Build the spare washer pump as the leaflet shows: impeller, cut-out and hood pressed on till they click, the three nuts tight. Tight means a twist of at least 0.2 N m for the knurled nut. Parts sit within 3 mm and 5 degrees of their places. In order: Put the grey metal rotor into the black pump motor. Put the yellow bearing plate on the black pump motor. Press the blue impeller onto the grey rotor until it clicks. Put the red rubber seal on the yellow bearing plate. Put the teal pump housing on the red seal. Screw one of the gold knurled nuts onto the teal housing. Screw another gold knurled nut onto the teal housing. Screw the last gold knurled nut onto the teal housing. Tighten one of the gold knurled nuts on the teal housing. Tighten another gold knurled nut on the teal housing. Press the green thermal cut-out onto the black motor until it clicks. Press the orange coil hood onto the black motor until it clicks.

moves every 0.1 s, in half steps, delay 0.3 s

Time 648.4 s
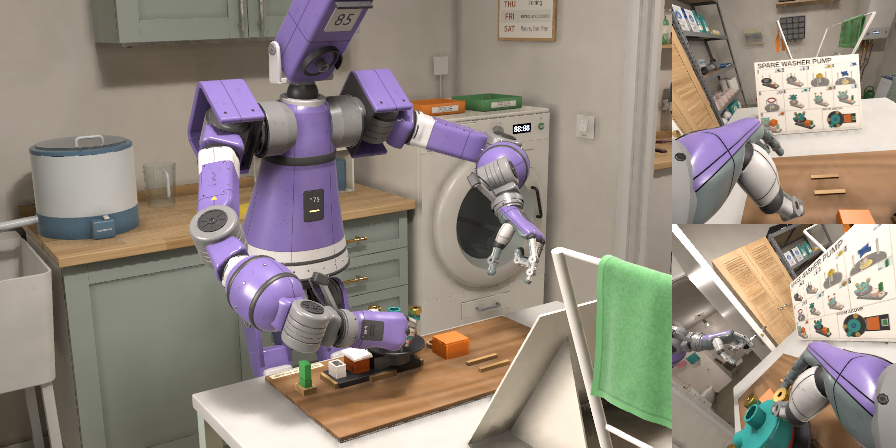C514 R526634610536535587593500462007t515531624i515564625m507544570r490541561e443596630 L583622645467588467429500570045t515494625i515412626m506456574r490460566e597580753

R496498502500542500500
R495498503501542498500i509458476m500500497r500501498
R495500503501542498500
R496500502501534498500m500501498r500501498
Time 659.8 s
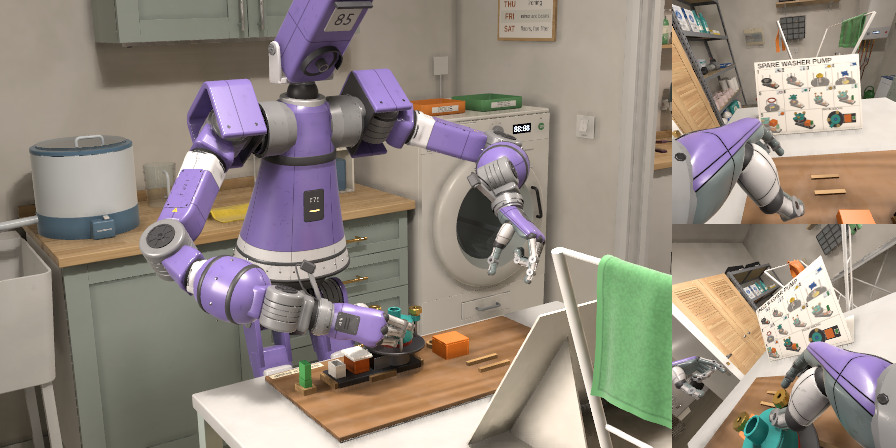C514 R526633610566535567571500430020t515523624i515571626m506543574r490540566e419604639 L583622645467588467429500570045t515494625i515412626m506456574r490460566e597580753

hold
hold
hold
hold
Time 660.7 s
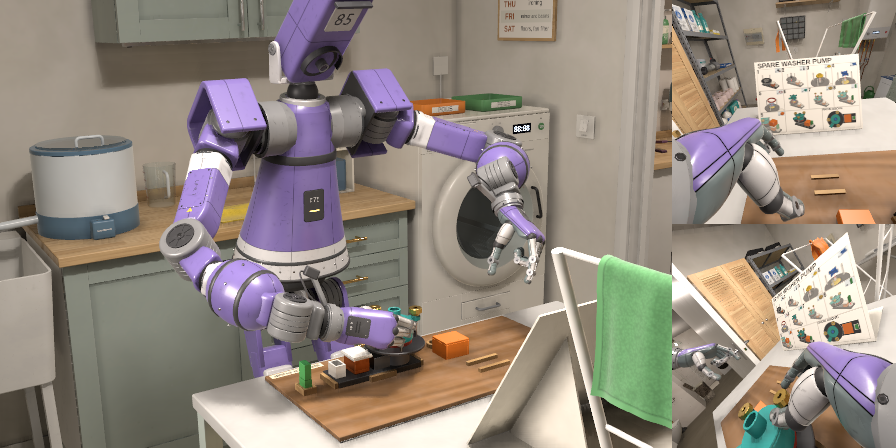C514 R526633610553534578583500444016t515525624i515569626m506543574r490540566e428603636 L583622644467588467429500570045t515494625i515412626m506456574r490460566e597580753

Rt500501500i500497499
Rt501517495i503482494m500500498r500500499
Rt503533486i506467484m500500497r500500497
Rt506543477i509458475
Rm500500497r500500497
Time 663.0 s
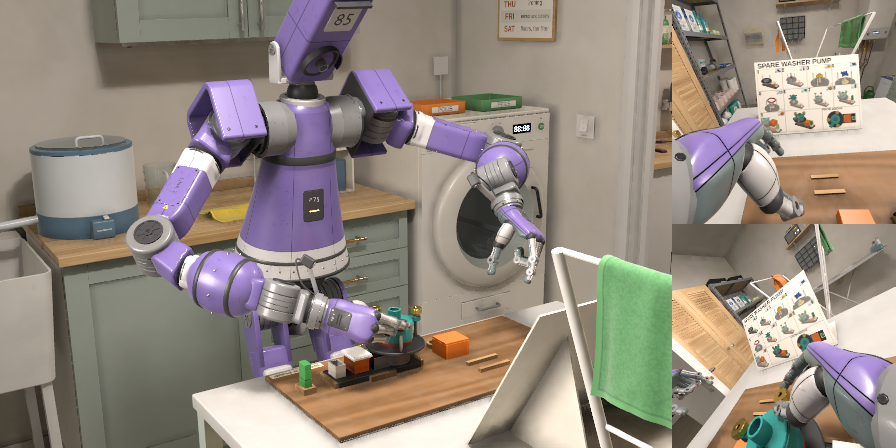C514 R525633611579535551554501416007t514533623i516565626m506546563r490543556e410602641 L583621645467588466429500570045t515494625i515412626m506456574r490460566e597580753

hold
R501502498498514499500
R500500500498526499500
R500500503498532499500
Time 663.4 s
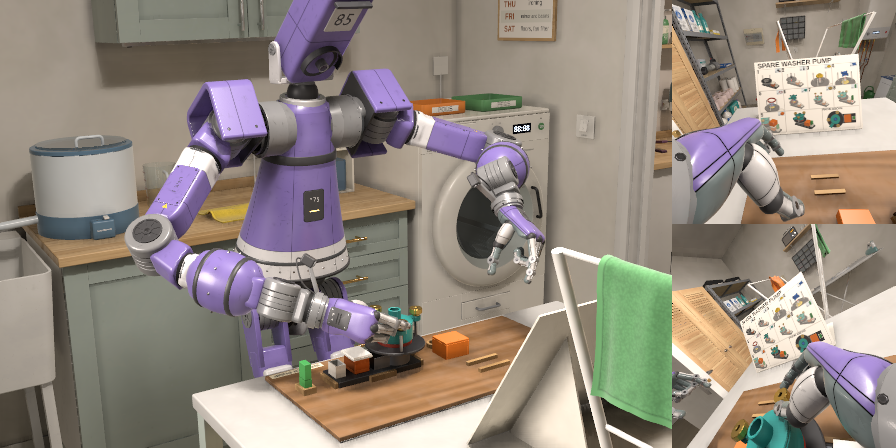C514 R525633611579535550553501415007t514533623i516565626m506546563r490543556e410601641 L583622645467588467429500570045t515494625i515412626m506456574r490460566e597580753

R499500502500530500500t509537480
R498502499500522500500
hold
Rt510536482i510453473
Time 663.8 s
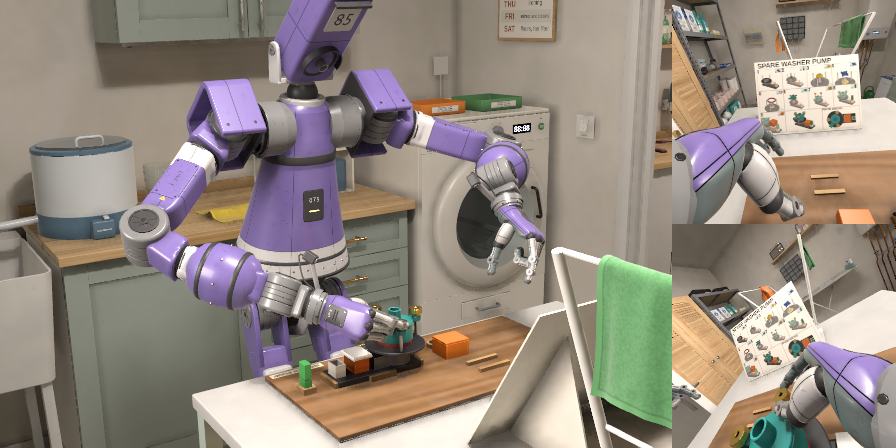C514 R525633611586534537539500408007t513534623i516566626m506546563r490543556e408596638 L583622645467588467429500570045t515494625i515412626m506456574r490460566e597580753

hold
hold
Rt505519493i504473490
Rt500501500i501500500
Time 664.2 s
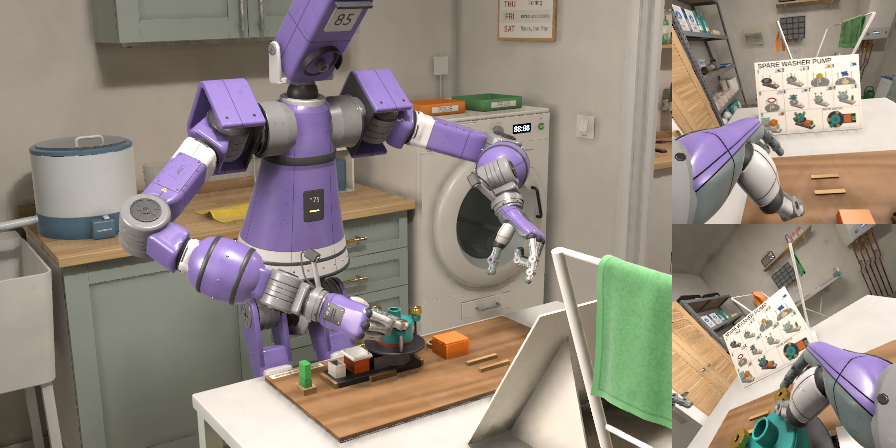C514 R525633611588534532534500406007t514534622i515567626m506546563r490543556e408590634 L583622645467588467429500570045t515494625i515412626m506456574r490460566e597580753

Rt500499500i501501500
Ri501502500
Rt500500499i500502500
Rt500500499i500503500
Rt501494500i500504500m500499504r500499504
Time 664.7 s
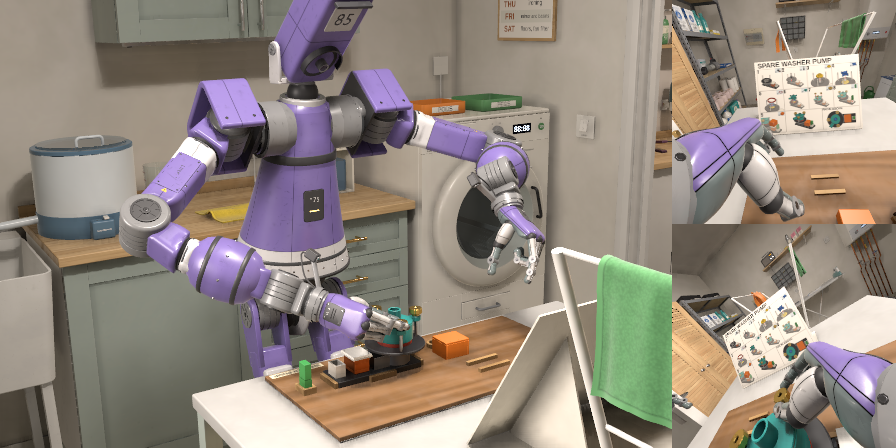C514 R525633611588534532534500406010t513532623i515567626m506546563r490543556e408590634 L583622645467588467429500570045t515494625i515412626m506456574r490460566e597580753

Rt501492501i499502499m500498507r500499505
R501500498t502492501m500498507r500499505
Rt501497501m500499507r500499505
R501496498500492500500m500500505r500499505
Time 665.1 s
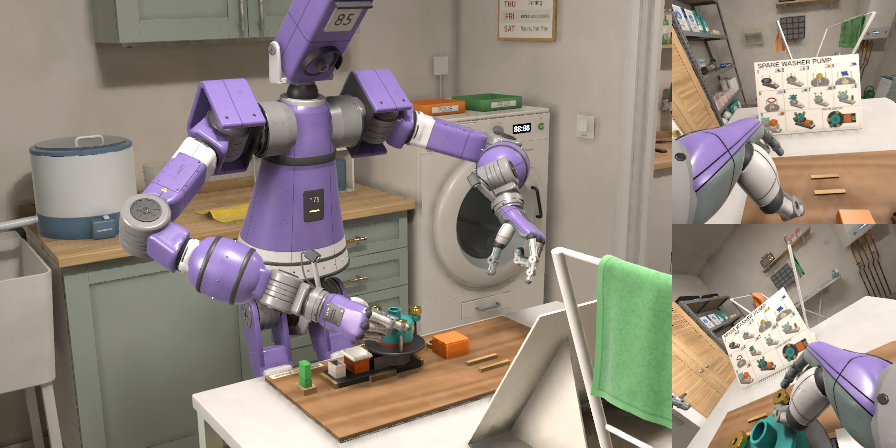C514 R525633611589534531533500406015t513528623i516571626m506545563r490543556e408590634 L583622645467588467429500570045t515494625i515412626m506456574r490460566e597580753

R504492498500480500500i500499500m500500502r500499504
R504492495500470500500m500501502e502568542
R501494493502464501500t500501500e515572542
R499490492500462500500r500500501
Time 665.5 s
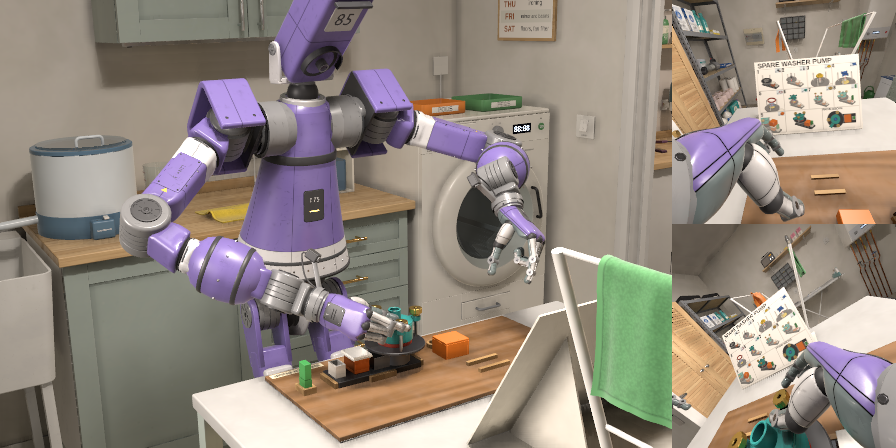C514 R526633610588534532535500406021t515522624i515572625m506543572r490541563e408590634 L583622645467588467429500570045t515494625i515412626m506456574r490460566e597580753

R503486492498460499500
R504488495500462500500
R504492498500476500500
R500494500500490500500
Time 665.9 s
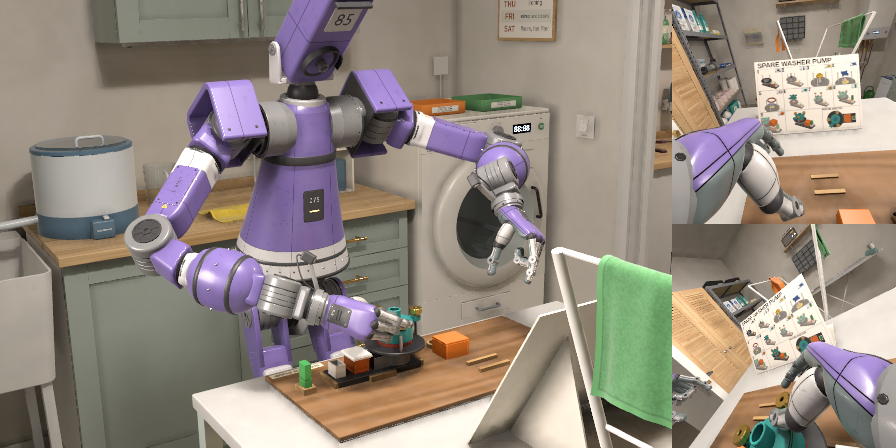C514 R526631610578535552555501417020t515523624i515571625m506544574r490541566e411602641 L583622645467588467429500570045t515494625i515412626m506456574r490460566e597580753

hold
hold
R494494498498502503500 L494500495
R485486496495504506500 L483500489
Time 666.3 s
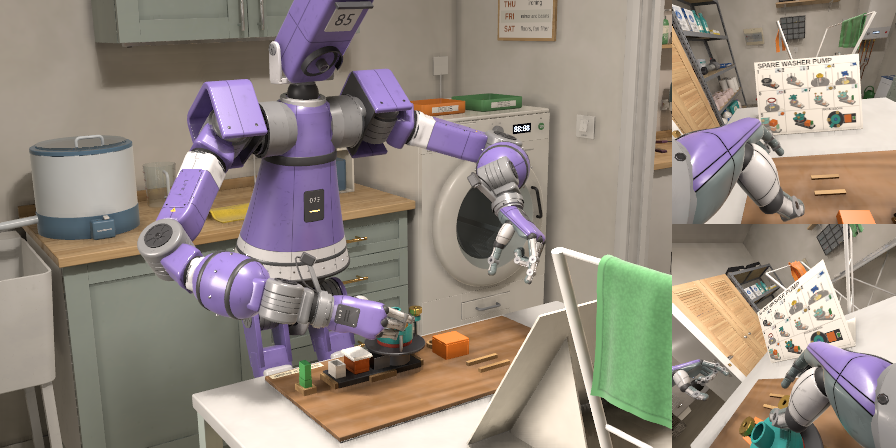C514 R526630610567535565570500428019t515523624i515571625m506544574r490541566e417604639 L583622644467588467429500570045t515494625i515412626m506456574r490460566e597580753

R469472491491506511500 L465500477500502500500
R454466487486508517500 L449500468
R441472484484510523500 L439500462500502500500
R432480482482510526500 L435500459
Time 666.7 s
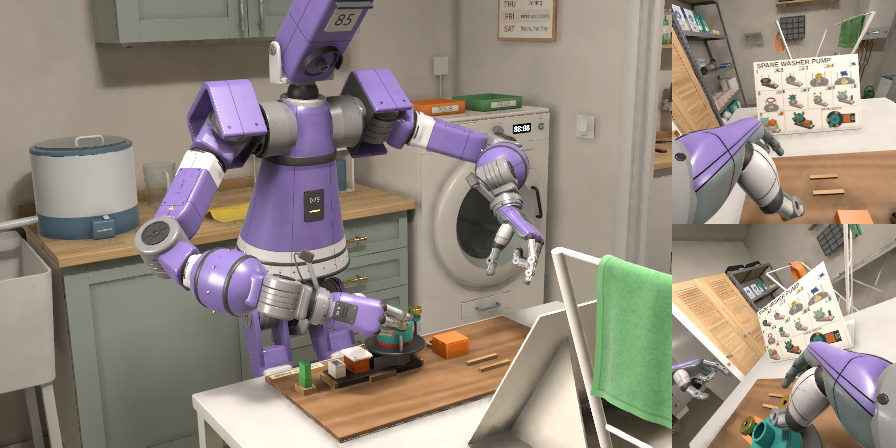C514 R525629610567536565569501428019t515523624i515571625m506544574r490541566e415602638 L583622644467588467429500570045t515494625i515412626m506456574r490460566e597581751

R426488480479512530500 L446500465500502500500
R426494480478512528500 L463500476
R430496483478512528500 L483500489
R427496483479512530500
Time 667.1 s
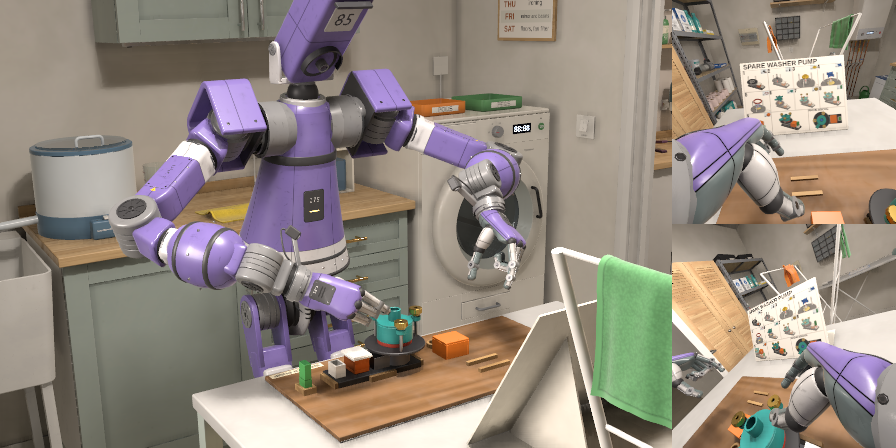C514 R513623606565553555564502423019t515523624i515571625m506544574r490541566e403589636 L571622636466588467430500571045t515494625i515412626m506456574r490460566e595586742

R430498483479512530500 L500500500
R431508481479512530500
R441528484483510525500
R451548487487508520500
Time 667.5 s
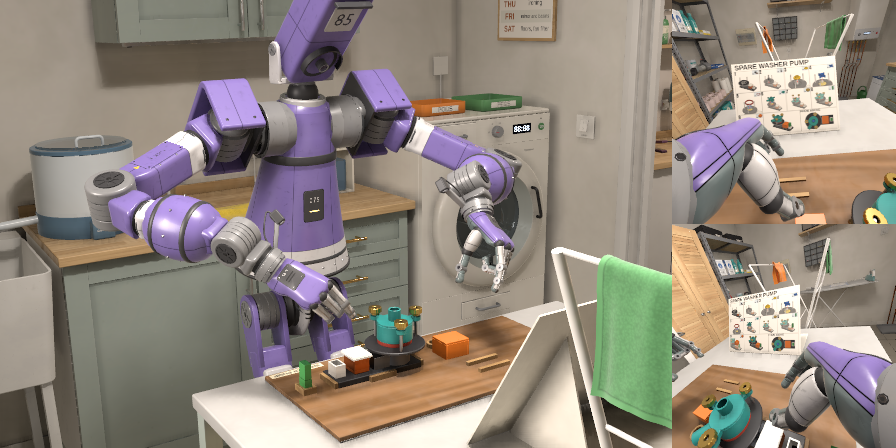C514 R500623602558571541557502418019t515523624i515571625m506544574r490541566e392577638 L566622633466588467430500572045t515494625i515412626m506456574r490460566e593588737

R465562493490506515500
R481562495493504509500
R491552498
R498534499
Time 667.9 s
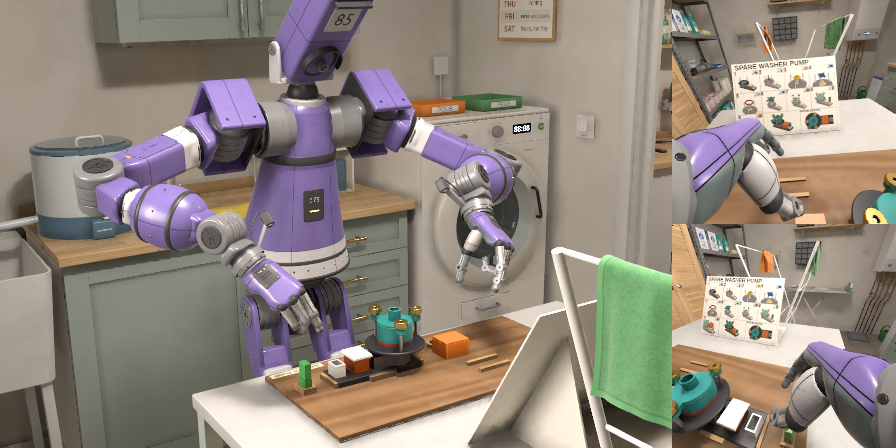C514 R486627598546585527550501413019t515523624i515571625m506544574r490541566e387572642 L566622633466588467430500572045t515494625i515412626m506456574r490460566e593588737

R500518500
hold
hold
hold
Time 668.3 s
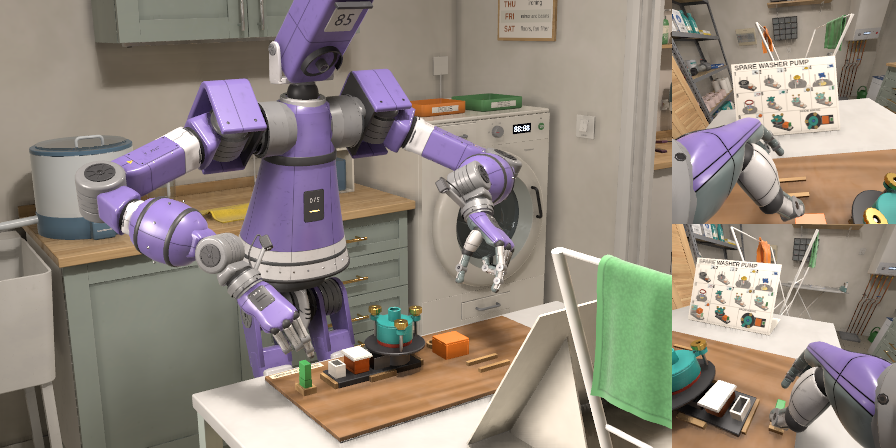C514 R482639597541588522547500412019t515523624i515571625m506544574r490541566e387575642 L566622633466588467430500572045t515494625i515412626m506456574r490460566e593588737

hold
R500502500
R500504500
R500512500500498500500
R500520500e505502497
R500526500
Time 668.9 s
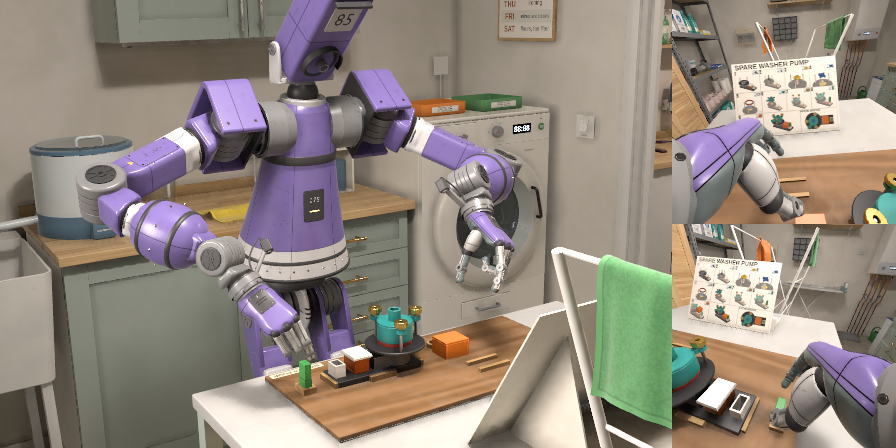C514 R482640597541588522547500412019t515523624i515571625m506544574r490541566e387576642 L566622633466588467430500572045t515494625i515412626m506456574r490460566e593588737

R498526499
R497524500
R500514500
hold
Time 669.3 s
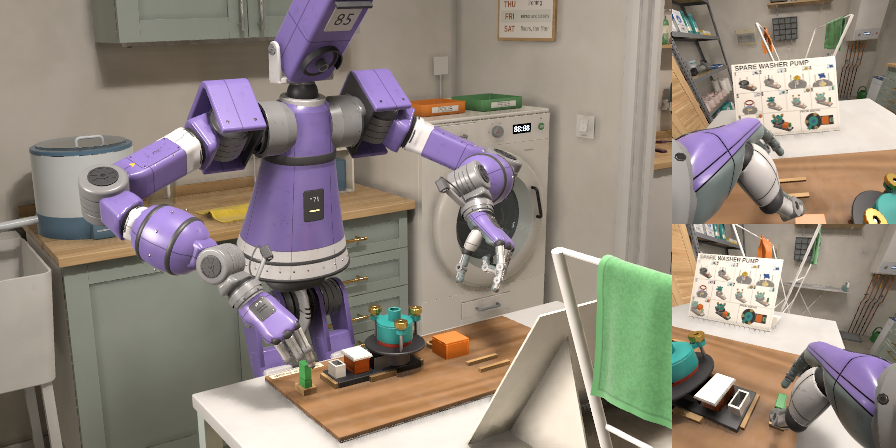C514 R482644597541588523548500412019t515523624i515571625m506544574r490541566e388576641 L566621633466588467430500572045t515494625i515412626m506456574r490460566e593588737

hold
R500500500
hold
hold
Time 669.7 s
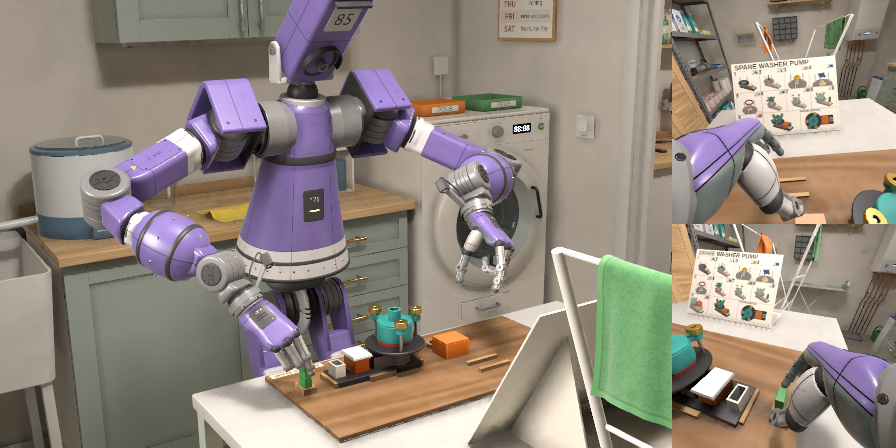C514 R482647597541588523548500412019t515523624i515571625m506544574r490541566e389578641 L566622633466588467430500572045t515494625i515412626m506456574r490460566e593588737

Rt500504500i500496500
hold
Rt500504500i500495500
Rt500503500i500495500
Rt500503500i500495500
Rt499503500i500495500
Rt500504500i501495500
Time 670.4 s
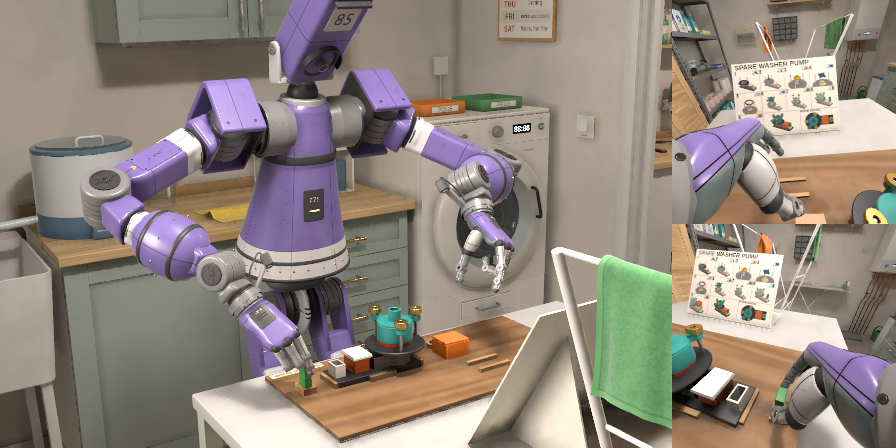C514 R482647597541588523548500412014t515527624i515567625m506544574r490541566e389578641 L566622633466588467430500572045t515494625i515412626m506456574r490460566e593588737

Rt500501499i500497499
Rt501506499i501494498m500500498r500500498
Rt501510497i501490496m500500497r500500497
R500494500t501511497
